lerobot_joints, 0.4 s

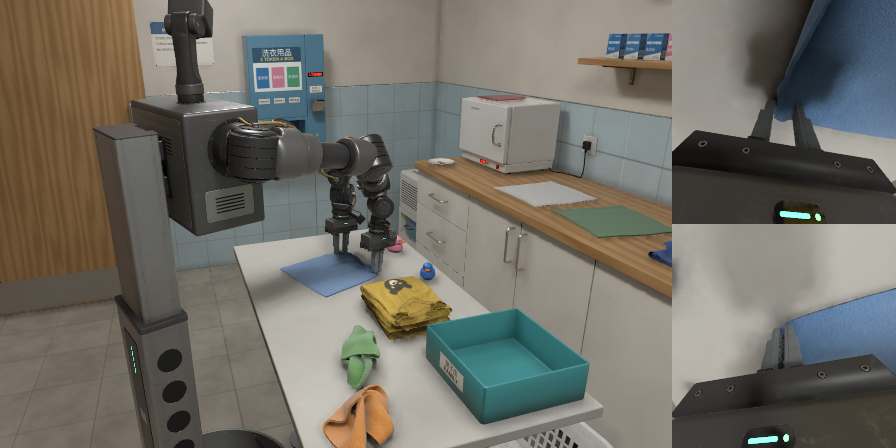R joints 82 -6 -128 51 -57 19 64, 578 -64 828, -7 -1 -100, -100 0 7, 4. L joints 80 5 -124 52 -57 15 54, 599 153 814, -6 0 -100, -100 0 6, 27. Torso joints 818. Base. Camera -433 -1229 1533, 56 76 -34, 80 -60 -2
{"right_j1.pos": 81.7, "right_j2.pos": -6.0, "right_j3.pos": -127.7, "right_j4.pos": 51.1, "right_j5.pos": -57.3, "right_j6.pos": 18.6, "right_j7.pos": 64.0, "right_grip.pos": 4, "left_j1.pos": 80.0, "left_j2.pos": 4.5, "left_j3.pos": -124.4, "left_j4.pos": 52.1, "left_j5.pos": -57.2, "left_j6.pos": 15.0, "left_j7.pos": 54.1, "left_grip.pos": 24, "t1.pos": 817.6, "forward.pos": 0.0, "left.pos": 0.0, "turn_left.pos": 0.0}

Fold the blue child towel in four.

{"right_j1.pos": 81.6, "right_j2.pos": -6.1, "right_j3.pos": -127.8, "right_j4.pos": 50.9, "right_j5.pos": -57.2, "right_j6.pos": 18.7, "right_j7.pos": 64.0, "right_grip.pos": 0, "left_j1.pos": 79.8, "left_j2.pos": 5.4, "left_j3.pos": -123.9, "left_j4.pos": 54.2, "left_j5.pos": -57.1, "left_j6.pos": 13.5, "left_j7.pos": 55.0, "left_grip.pos": 14, "t1.pos": 817.3, "forward.pos": 0.0, "left.pos": 0.0, "turn_left.pos": 0.0}
